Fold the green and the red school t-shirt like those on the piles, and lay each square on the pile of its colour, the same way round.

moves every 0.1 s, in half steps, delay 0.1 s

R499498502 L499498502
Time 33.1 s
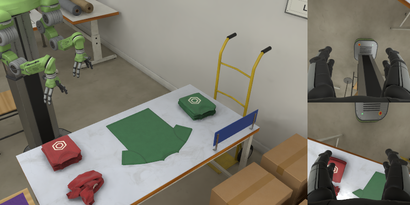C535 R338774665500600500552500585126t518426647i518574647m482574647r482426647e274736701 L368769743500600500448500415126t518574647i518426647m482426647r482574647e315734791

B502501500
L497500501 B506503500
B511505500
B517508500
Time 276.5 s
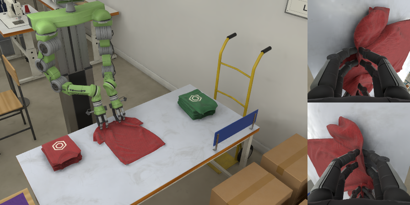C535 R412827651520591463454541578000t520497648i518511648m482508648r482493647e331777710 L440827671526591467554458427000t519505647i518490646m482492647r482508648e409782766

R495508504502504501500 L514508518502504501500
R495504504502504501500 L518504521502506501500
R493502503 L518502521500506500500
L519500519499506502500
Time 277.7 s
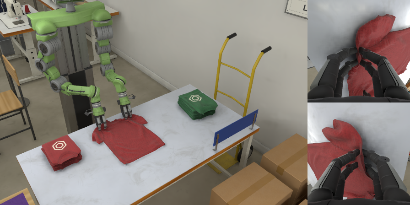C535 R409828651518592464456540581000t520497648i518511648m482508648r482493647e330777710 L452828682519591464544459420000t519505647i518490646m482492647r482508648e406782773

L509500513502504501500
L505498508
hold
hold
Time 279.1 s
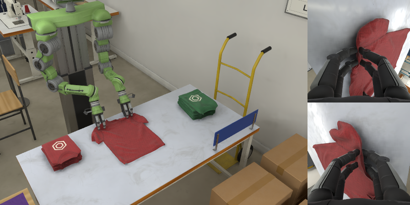C535 R408828651524583449463556574000t520496648i518511648m482507648r482493647e322778714 L452828684529582451542443429000t519505647i518490646m482492647r482508648e401782784

L499498502493498496500
R499498502498500499500 L497500501
R500498500
hold
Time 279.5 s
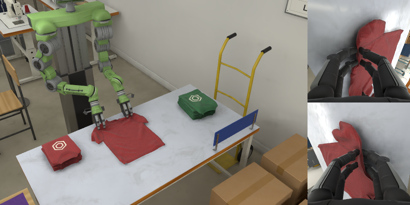C535 R407827652526580445466561572000t520496648i518511648m482507648r482493647e320778715 L452827685532579447541438433000t519505647i518490646m482492647r482508648e400781788

hold
hold
hold
L502500501
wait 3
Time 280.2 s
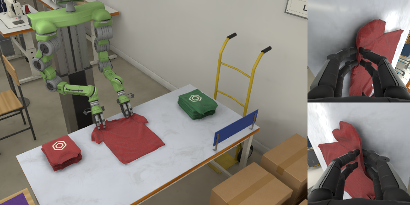C535 R408827652526580445466561572000t520496648i518511648m482507648r482493647e320778715 L452828685532579448541438433000t519505647i518490646m482492647r482508648e400781787

R499498502498500499500t499533477i500454466m500456465r500544466 L497498501499500502500t500468479i500542471m500542469r500454464
Rt499520486i500466478m500469478r500531479 L497496501t500480486i500530482m500530480r500467477
R499498502t499497496i500492493m500495493r500504494 L499496502t500502496i500506496m500505495r500494493
Rt499483499i500510498m500513498r500486499 L499496502t500516500i500489501m500487500r500513498
R499496502t499481500i500514500m500516500r500483500 L499496502t500517501i500485502m500484501r500516499
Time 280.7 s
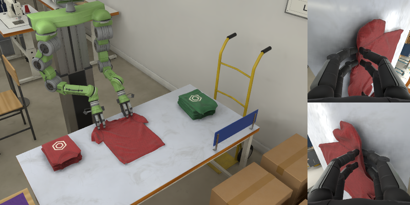C535 R408827652526579445466561571000t520495647i518510647m482508647r482493646e320778715 L452827685532579447541438433000t519507646i518491645m482492646r482508647e400781787

R497494501501500503500t499483501i500516502m500517501r500481502 L499494502502500501500t500516501i500483502m500482502r500517500
R496494502t500494500i500507501m500508501r500492501 L498494503t500506500i500493501m500492501r500508501
R497496505502500501500m500501500r500499500 L495496504502500501500t500501500m500499500r500501500
R496498507504500500500t500502500 L494498506503500502500t500498500i500501500
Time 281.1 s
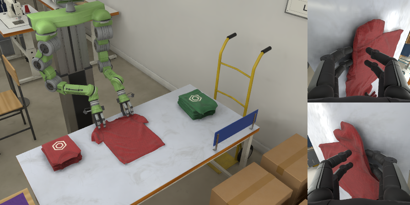C535 R407826652525580445465561571032t518476646i518523647m482524646r482476647e320778715 L452826685531579448542439432032t519524646i518476647m482476647r482524646e400781787

R495496508506500501500i500499500 L495496508505500503500
R492498509505500503500 L494496510505500503500r500499500
R490498513507500504500 L491498511507500504500
R489498514510500504500 L489498514508500505500
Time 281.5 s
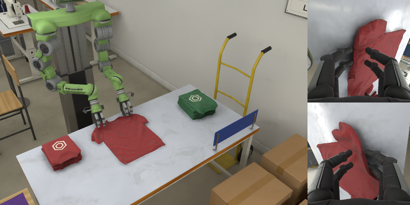C535 R406826654524582448464557574029t518477646i518523646m482523646r482477646e319778715 L451826687529582451543443430029t519523647i518477647m482477646r482523646e400781787

R488498516511500505500 L487498518510500506500
R488498519511502505500 L487498518510500506500
R487496520510502506500 L487496518510500506500
R487492518510500506500 L488494519512500507500
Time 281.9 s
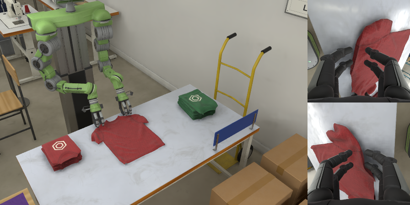C535 R404826657521587455463550578029t518477646i518522646m482523646r482477646e319777715 L448826690526586457545449427029t519523647i518477647m482477646r482522646e400780787

R488488516513500506500 L488488519512500507500
R489478514513500506500 L490478515512500507500
R492470514513500506500 L491470511512500507500
R495458508513500506500 L494458506515500507500
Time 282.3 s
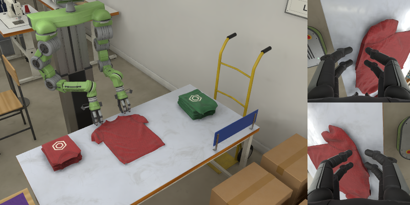C535 R401822661517591462461542582029t518477646i518522646m482523646r482477646e320775715 L446822694521591464548458423029t519523647i518477647m482477646r482522646e401779785

R498448503513500506500 L498448503515502507500
R498444499510500506500 L500444500510500506500
R501450498508500505500 L501448498508500505500
R501468498505500503500 L501468498505500503500
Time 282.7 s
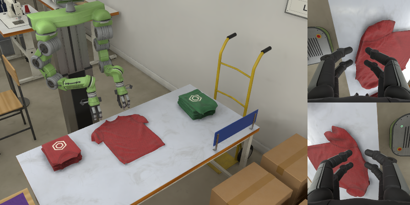C535 R400812662514594470459533585029t518477646i518522646m482522646r482477646e325771713 L445812695517594472550467420029t519523647i518477647m482477646r482522646e404777778

hold
hold
L498498499
hold
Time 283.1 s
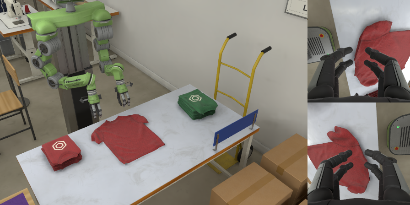C535 R401809662513595472459531586029t518477646i518522646m482522646r482477646e326771712 L445809694516595473550469419029t519523647i518477647m482477646r482522646e405777776

B503495505
B509487514
B516477525
B523469534
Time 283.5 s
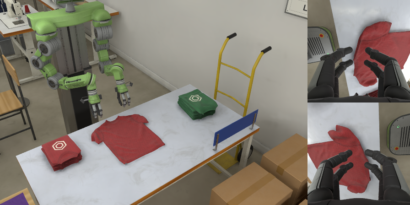C535 R403809659514595471456532584029t518477646i518522646m482522646r482477646e326771706 L446809693516595473553469421029t519523647i518477647m482477646r482522646e402777773

B529461542
B533455550
B537451555
L502500501 B540448559
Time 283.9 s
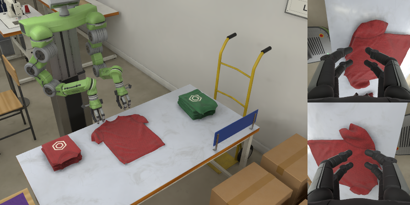C535 R409809643518595474444531577029t518477646i518522646m482522646r482477646e327771680 L447809683520595476563469429029t519523647i518477647m482477646r482522646e393777757

B541447560
B541447561
B540448559
B537451555
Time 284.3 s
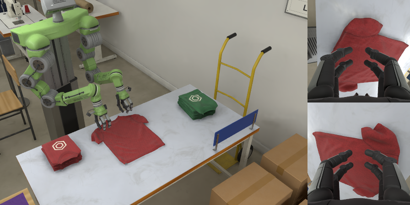C535 R419809629522595477433531567029t518477646i518522646m482522646r482477646e331771656 L451809674524595480574469440029t519523647i518477647m482477646r482522646e386777741

B534456550
B529462543
B523469535
R500498507500500500500 B516477525
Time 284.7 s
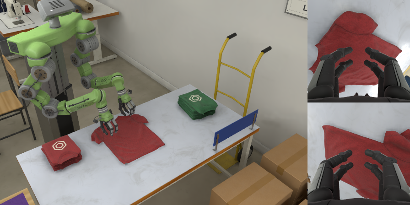C535 R432810615525595481423531556029t518477646i518522646m482522646r482477646e342771626 L456809665526595484582469452029t519523647i518477647m482477646r482522646e381777720

B509487515
hold
hold
hold
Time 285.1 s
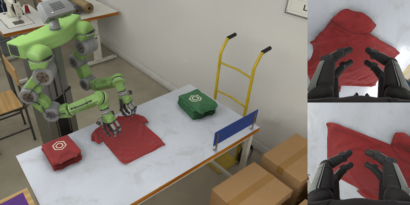C535 R434810614525595482422531554029t518477646i518522646m482522646r482477646e344771622 L456809665527595484583469454029t519523647i518477647m482477646r482522646e381777717

hold
R500500496
hold
hold
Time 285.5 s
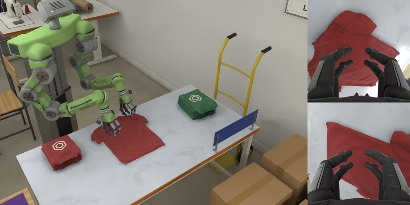C535 R434810615525595482422531554029t518477646i518522646m482522646r482477646e344771622 L457809665527595484583469454029t519523647i518477647m482477646r482522646e381777717

hold
hold
R500498496503508499500i500499500 L489498498499498502500i500501500
R505498484504516500500t500502499i500496499m500497499r500503499 L480498490501494503500
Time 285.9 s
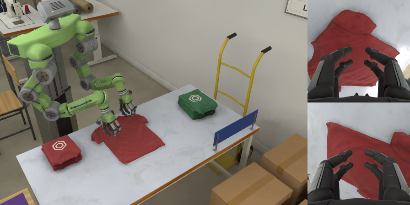C535 R434809614525595482423531556029t518477646i518522646m482522646r482477646e344771622 L456809665526595484584469454029t519523647i518477647m482477646r482522646e381777717

R510498473507526500500t500510497i500485495m500486495r500515495 L471496482500490504500
R511498467510532499500t500501500i500498500m500498500r500502500 L463496477500488504500
R512498465510534499500t500508498i500488496m500488496r500512496 L458496476500488507500
R511498467510536499500t500496502i500507503m500506503r500494503 L458496476500488507500
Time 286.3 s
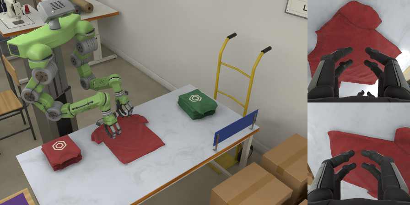C535 R436809608521596484437526573016t518483645i518514645m482515644r482485644e349771622 L449809660524596486588472461028t519523647i518478647m482477646r482522646e381777718

R510498469510536499500i500506502 L458498476500488507500
R510498469510536499500 L457498478499488506500
R510498469510536499500m500503501 L459498479499488506500
R510498469510536499500 L460496477500488507500
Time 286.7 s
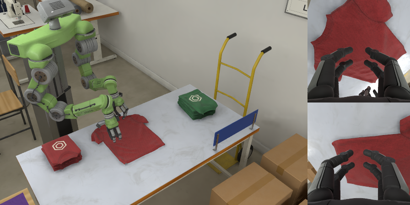C535 R439809601517597486459520589024t518480647i518520646m482520647r482480647e355771621 L440808656521597488592476470028t519523647i518478647m482477646r482522646e382776719

R512498470510536499500 L460496477500486507500
R512498470510536499500 L460498477500486507500
R510500473510536499500 L460500477499488506500
R510498473510536499500 L457500478499488506500
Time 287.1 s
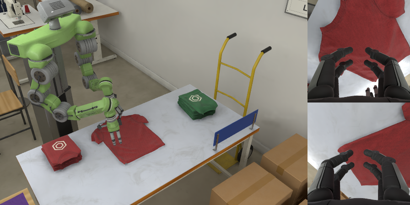C535 R441809595515598489481514597024t518480647i518520646m482520647r482480647e360771619 L433808651518598490596480478028t519523647i518478647m482477646r482522646e384776718

R511498474510534499500 L459498479500488507500
R510498476510534499500 L459498479500488507500
R509500478510536499500 L460498477499488506500
R511498479507536500500 L459500479499488506500
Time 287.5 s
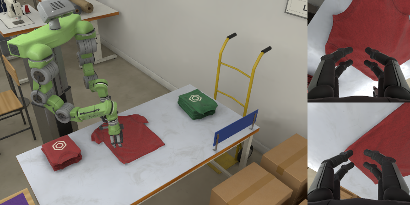C535 R444809590513599493507506600024t518480647i518520646m482520647r482480647e365771616 L424808646515599492598484487028t519523647i518478647m482477646r482522646e386776717

R511500479506536501500 L459500479500486507500
R511500479505536503500 L461500480502486508500
R509504478505536503500 L461502480502488508500
R510506480504536505500 L461508480503488507500e505494484
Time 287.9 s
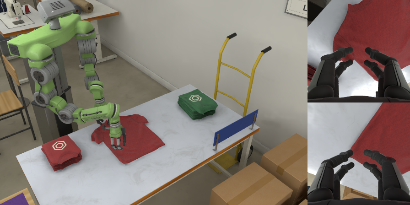C535 R447810584509599495536502593024t518480647i518520646m482520647r482480647e372770613 L415808641510599494599490498028t519523647i518478647m482477646r482522646e388776713

R509510482504538505500 L461512480503486507500e505494484
R509510482505538503500 L461514480502486508500e503496483
R509512482505536503500 L461516480502486508500e503498483
R511512483504536505500 L462516481503486507500e503498483
